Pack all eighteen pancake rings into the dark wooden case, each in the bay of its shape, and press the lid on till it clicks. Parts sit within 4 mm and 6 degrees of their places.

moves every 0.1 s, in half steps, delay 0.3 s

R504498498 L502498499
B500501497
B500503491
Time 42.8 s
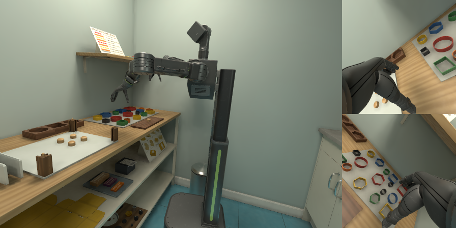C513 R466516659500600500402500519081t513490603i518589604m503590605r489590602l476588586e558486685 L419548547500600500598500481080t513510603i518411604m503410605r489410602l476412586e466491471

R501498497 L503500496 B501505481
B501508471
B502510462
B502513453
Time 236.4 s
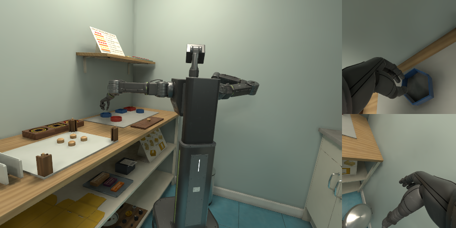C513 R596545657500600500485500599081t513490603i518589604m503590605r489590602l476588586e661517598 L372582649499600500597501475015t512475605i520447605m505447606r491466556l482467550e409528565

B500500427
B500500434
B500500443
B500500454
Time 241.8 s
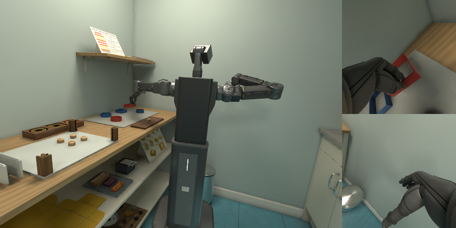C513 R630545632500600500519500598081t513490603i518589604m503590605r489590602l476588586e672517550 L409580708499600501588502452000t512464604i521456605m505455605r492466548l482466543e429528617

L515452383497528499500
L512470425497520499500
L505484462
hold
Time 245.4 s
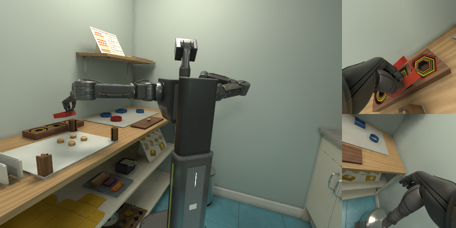C513 R550545626500600500461500592081t513490603i518589604m503590605r489590602l476588586e630517582 L335575535499600501596501471000t512464604i519456605m504456605r492464547l481465542e400525465

L493534490
hold
hold
hold
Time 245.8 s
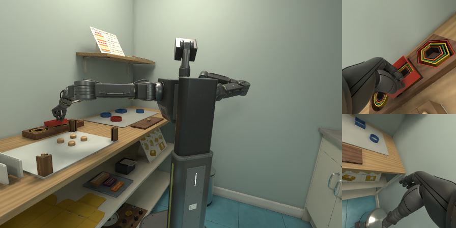C513 R550545626500600500461500592081t513490603i518589604m503590605r489590602l476588586e630517582 L330583530498600501594502466000t512464604i519456605m504456605r492464547l481465542e400525464

hold
L502498499504504504500t505470483
L504500498511506508500
L503500496514508511500
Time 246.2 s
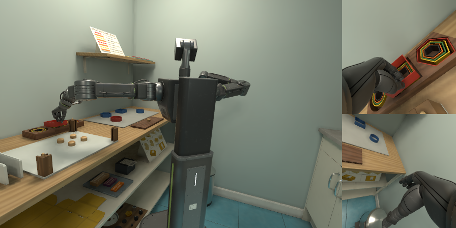C513 R550545626500600500461500592081t513490603i518589604m503590605r489590602l476588586e630517582 L331584530498600501594502466000t512464604i519456605m504456605r492464547l481465542e400525464

L504500496515508513500
hold
hold
hold
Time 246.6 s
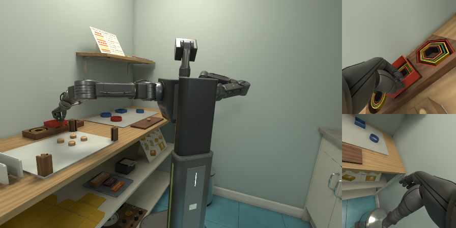C513 R550545626500600500461500592081t513490603i518589604m503590605r489590602l476588586e630517582 L331584530493599507592509463000t512464604i519456605m504456605r492464547l481465542e402525461

hold
hold
hold
L502498499501500502500
L503498501497502504500
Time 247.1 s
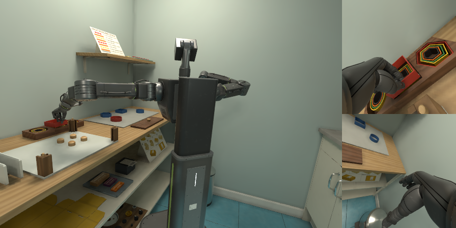C513 R550545626500600500461500592081t513490603i518589604m503590605r489590602l476588586e630517582 L331584530491599510592512462000t512464604i519456605m504456605r492464547l481465542e403525460

L504502503496502506500
L503506501
L502510499
L501512497500500500500
L502514499
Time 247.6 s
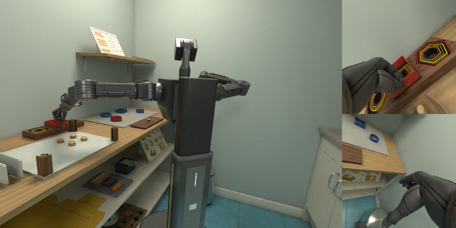C513 R550545626500600500461500592081t513490603i518589604m503590605r489590602l476588586e630517582 L331585530489599508591514461000t512464604i519456605m504456605r492464547l481465542e402525461

L502514499t504470482m499516490
L502512499
hold
hold
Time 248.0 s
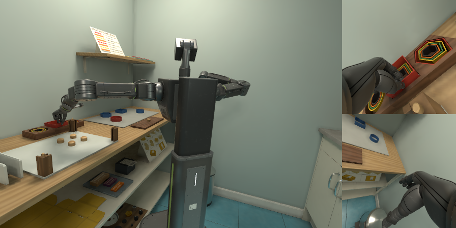C513 R550545626500600500461500592081t513490603i518589604m503590605r489590602l476588586e630517582 L331588530489599508591514461000t512464604i519456605m505456605r492464547l481465542e402525461

L504500498
hold
hold
hold
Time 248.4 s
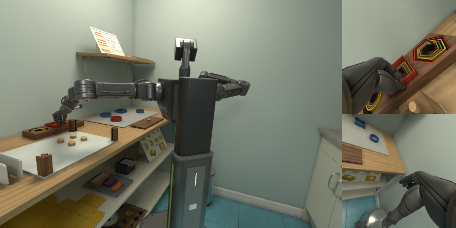C513 R550545626500600500461500592081t513490603i518589604m503590605r489590602l476588586e630517582 L331589530489599508591514461000t512464604i519456605m505456605r492464547l481465542e402525461

Lt502482492i498510495m499509495
Lt500498500i500501500m500501500
Lt500501500i500499500m500499500
Lt500501500i500499500m500499500
Lt500502499i500498499m500498499
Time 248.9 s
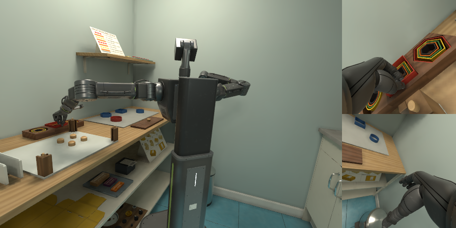C513 R550545626500600500461500592081t513490603i518589604m503590605r489590602l476588586e630517582 L331589530489599508591514461000t512466605i519454606m506455606r492464547l481465542e402525461

Lt500502499m500498499
Lt500508500i500492500m500492500r500500501l500500501
Li501491500m500491500r500502505l501502504
Li501494500m500494500r500501504l500501503
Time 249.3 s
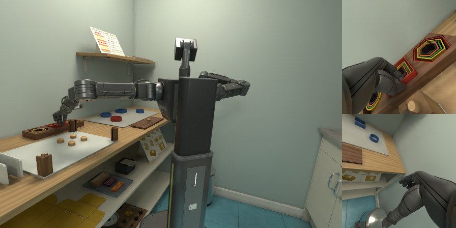C513 R550545626500600500461500592081t513490603i518589604m503590605r489590602l476588586e630517582 L331589530489599508591514461003t512468604i519452605m506452605r492464547l481465542e402525461

Lt501503500i501499500m500499500r500502506l501502505
hold
Lr500501504l500501503
hold
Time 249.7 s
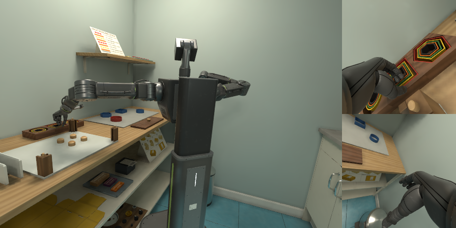C513 R550545626500600500461500592081t513490603i518589604m503590605r489590602l476588586e630517582 L331589530489599508591514461017t512474604i520445605m506445605r492465551l482466546e402525461

Ll500500501
hold
Ll501500501
L502496499t500499500i500501500m500501500
L502486499t500497500i500502500m499502500
L502472499t500500501i500501500m500501500
L501458497
L502450499t500501500e505502488
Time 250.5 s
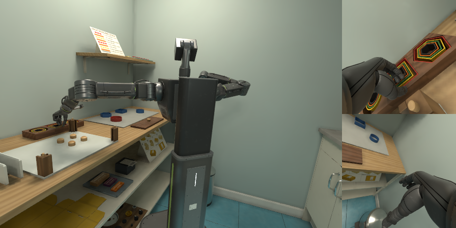C513 R550545626500600500461500592081t513490603i518589604m503590605r489590602l476588586e630517582 L331588530489599508591514461015t513474604i520447605m506447605r492466555l483468550e402525461

L509446509e504504494
L517444525500502500500
L538444557499504498500
L558446589496504497500
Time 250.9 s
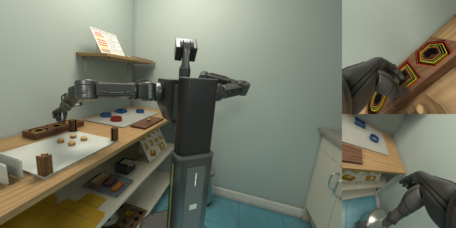C513 R550545626500600500461500592081t513490603i518589604m503590605r489590602l476588586e630517582 L331581531489599508591514461014t513474604i520447605m506447605r492466555l483467550e403525460

L576464616496506496500
L587486629496506496500
L589508634496506496500
L590520636496506496500
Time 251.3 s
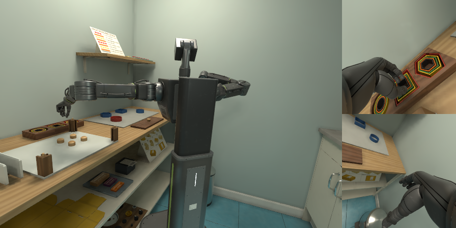C513 R550545626500600500461500592081t513490603i518589604m503590605r489590602l476588586e630517582 L339573543490599507590512459014t513474604i520447605m506447605r492466555l483467550e400525464

L589526634496506496500
L590530636497506495500
L590530636498506496500e477512623
L590530636498508496500e486512628
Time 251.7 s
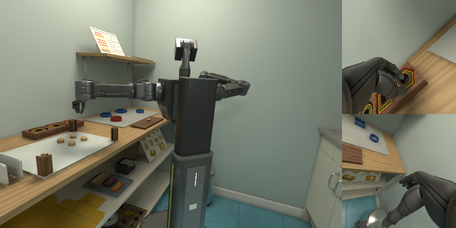C513 R550545626500600500461500592081t513490603i518589604m503590605r489590602l476588586e630517582 L351574563492600505589509456014t513474604i520447605m506447605r492466555l483467550e394527479

L590528636498508496500e495510632
L589530634496506496500e505514640
L589530634497506495500e516518644
L588530631497506495500e526518637
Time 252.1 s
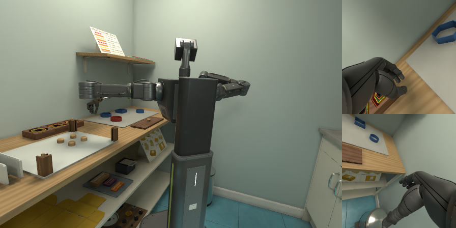C513 R550545626500600500461500592081t513490603i518589604m503590605r489590602l476588586e630517582 L365580585495600503588506453014t513474604i520447605m506447605r492466555l483467550e391529500

L574524608498506496500e529516617
L555518580
L533510544
hold
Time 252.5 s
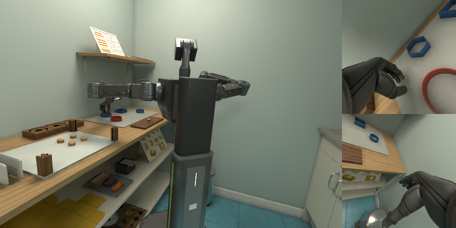C513 R550545627500600500461500592081t513490603i518589604m503590605r489590602l476588586e630517581 L381586610499600500586501449014t513474604i520447605m506447605r492466555l483467550e394531522

hold
hold
hold
hold
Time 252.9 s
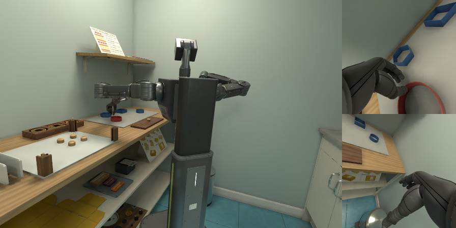C513 R550545626500600500461500592081t513490603i518589604m503590605r489590602l476588586e630517581 L385587616499600500586501449014t513474604i520447605m506447605r492466555l483467550e396532528

hold
L499498498
L498498496
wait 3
L500512500
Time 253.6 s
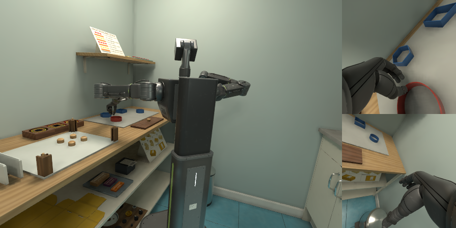C513 R550545626500600500461500592081t513490603i518589604m503590605r489590602l476588586e630517581 L385587616499600501586501449014t513474604i520447605m506447605r492466555l483467550e396532528

L502524499
L502530499
L501526497
L499518498
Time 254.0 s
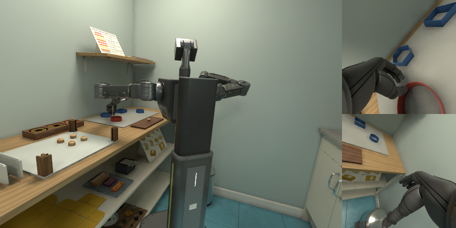C513 R550545626500600500461500592081t513490603i518589604m503590605r489590602l476588586e630517581 L385589616499600501586501449014t513474604i520447605m506447605r492466555l483467550e396533528

hold
hold
hold
L501498497
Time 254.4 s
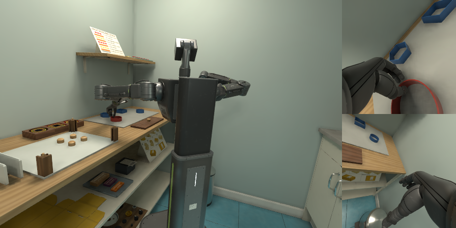C513 R550545626500600500461500592081t513490603i518589604m503590605r489590602l476588586e630517581 L385592616499600501586501449014t513474604i520447605m506447605r492466555l483467550e397535528

hold
Lt500496500i500505500m500505500
hold
Lt500496500i500505500m500505500
Lt500496500i500506500m500505500
Lt500496500i500505500m500505500
Lt500496500i500506500m500505500
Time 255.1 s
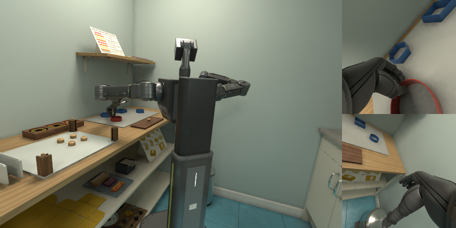C513 R550545626500600500461500592081t513490603i518589604m503590605r489590602l476588586e630517581 L385592616499600501586501449007t513471604i520451605m506451605r492466555l483467550e397535528

Lt500496500
Lt500499499i500502499m499501499
Lt501487495i498507497m499507496r500500499l500500499
Lt503475487i496512494m498512492r500500497l500500498
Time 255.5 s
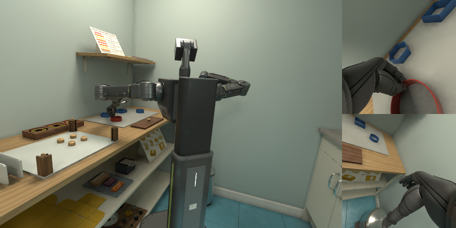C513 R550545626500600500461500592081t513490603i518589604m503590605r489590602l476588586e630517581 L385592616499600501586502449000t513468605i520457606m506456606r492466555l483467550e397535528

Lt505467481i495516492m498516490
Lt505469482m498515491l501500498
Li497517491r500500498l501500498
Lr500500498
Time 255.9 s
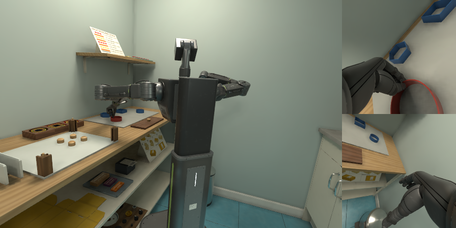C513 R550545626500600500461500592081t513490603i518589604m503590605r489590602l476588586e630517581 L385592616499600501586501449000t513466604i518458605m506458604r492466553l482467548e397535528

Lr500500498l500500498
Lr500500498l500500498
hold
Lr500500498l500499498
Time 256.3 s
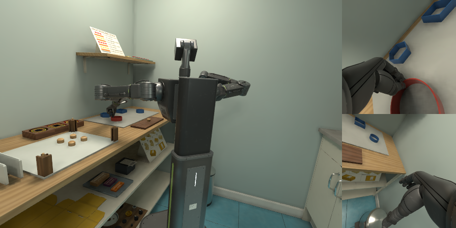C513 R550545626500600500461500592081t513490603i518589604m503590605r489590602l476588586e630517581 L385592616499600501586502449000t513466604i519458605m505458605r492467550l483467545e397535528

L501496497
L501484497
L501470497t504470482r499499499l500499499
L499450498
L497438495
L487442482500498500500
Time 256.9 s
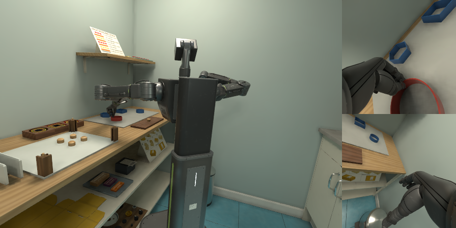C513 R550545626500600500461500592081t513490603i518589604m503590605r489590602l476588586e630517581 L385591616499600501586502449000t513466604i519458605m505458605r492466548l482466544e396534528

L472456462500496500500r500499499l500499500e487480464
L447466430500492500500e479482436
L424468402500486500500e476480411
L407466381500484500500e478484397
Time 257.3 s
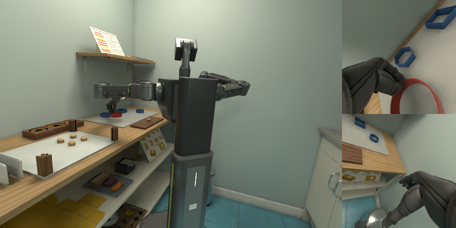C513 R551545627500600500461500592081t513490603i518589604m503590605r489590602l476588586e630517581 L383582614498600501586502449000t513465603i519458605m505458605r491466548l482466543e395531525

L401466373501482502500e483486390
L401466373501482502500e489486394
L401466373501482502500
L402466375500482500500
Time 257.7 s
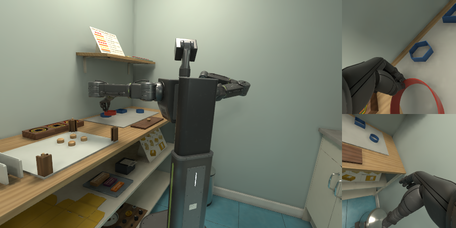C513 R550545626500600500461500592081t513490603i518589604m503590605r489590602l476588586e630517581 L372577599498600501589502455000t513465603i519458605m505458605r492465547l482465543e391528509

L402466375500482500500
L401468373501482502500
L401472373501482502500
L401482373501482502500
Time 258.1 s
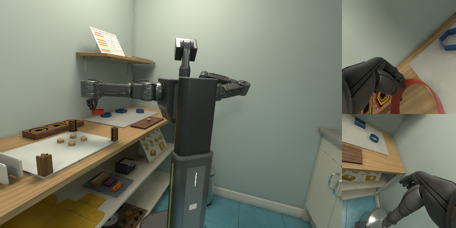C513 R550545626500600500461500592081t513490603i518589604m503590605r489590602l476588586e630517581 L353571576497600502594503466000t513465603i519458605m505458605r492465547l482465543e392526492

L400490371499482503500
L400496371501482502500
L400498371501482502500
L400498371501482502500
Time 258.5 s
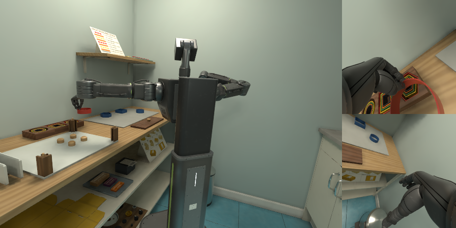C513 R550545626500600500461500592081t513490603i518589604m503590605r489590602l476588586e630517581 L339568558497600502597504474000t513465603i519458605m505458605r492465547l482465543e394526480

L401502373501482502500
L404516376502484504500
L410538382502484504500
L412562387499484503500
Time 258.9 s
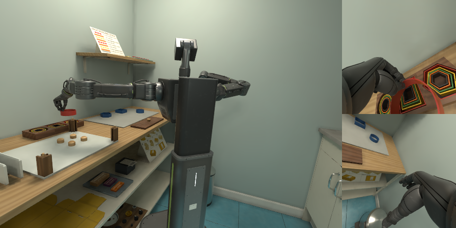C513 R550545626500600500461500592081t513490603i518589604m503590605r489590602l476588586e630517581 L320568534496600502599504485000t513465603i519458605m505458605r492465547l482465543e396525473

L420576397499484503500
L437570418499488503500
L454552440
L476528465499496503500
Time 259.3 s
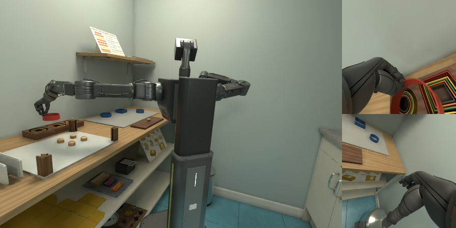C513 R550545626500600500461500592081t513490603i518589604m503590605r489590602l476588586e630517582 L307575517496600503600504493000t512465603i519458605m505458605r492465547l482465543e395526475

L490512485
L498502496501498502500
hold
hold
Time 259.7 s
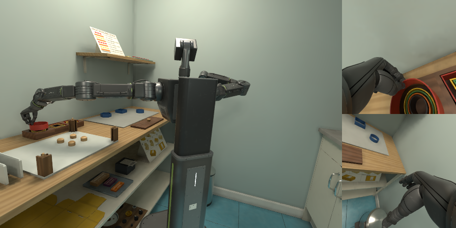C513 R550545626500600500461500592081t513490603i518589604m503590605r489590602l476588586e630517582 L299584507495600502600505497000t512465603i519458605m505458605r492465547l482465543e394528480

hold
hold
hold
L507496501
hold
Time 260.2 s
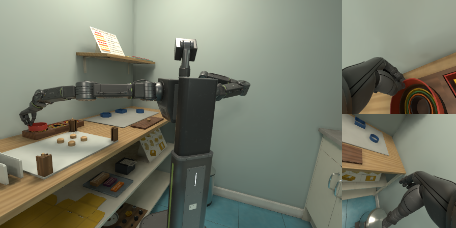C513 R550545626500600500461500592081t513490603i518589604m503590605r489590602l476588586e630517582 L299584507494600503600506498000t512465603i519458605m505458605r492465547l482465543e394528480

Lt503471483m499514491r500499500
hold
hold
L502498499
L502500499
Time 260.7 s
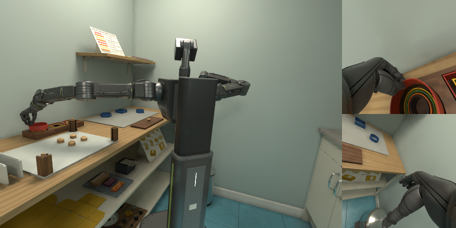C513 R550545626500600500461500592081t513490603i518589604m503590605r489590602l476588586e630517582 L299584508494600503600506498000t512465603i519458605m505458605r492464547l482465543e394528479

L502504499
L502508499
L502512499
L502512499
L504512498
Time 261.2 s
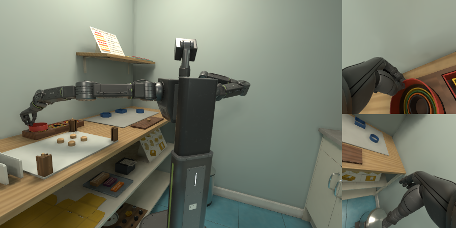C513 R550545626500600500461500592081t513490603i518589604m503590605r489590602l476588586e630517582 L299585508494600503600506498000t512465603i519458605m505458605r492464547l482465543e394528480

L504512498
L504512498
L502512499
hold
